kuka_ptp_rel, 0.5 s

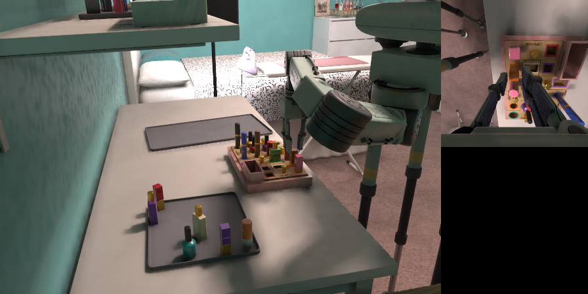R joints -22 104 63 142 -119 -94 -14, 385 -214 909, 0 -1 -100, 94 -34 0, 27. Torso joints 588. Base. Camera 1073 562 1344, -45 -80 -39, -86 50 -4

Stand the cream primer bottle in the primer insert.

PTP_REL {A1 -9.11, A2 -0.58, A3 -1.00, A4 -7.78, A5 0.44, A6 -4.88, A7 12.10}
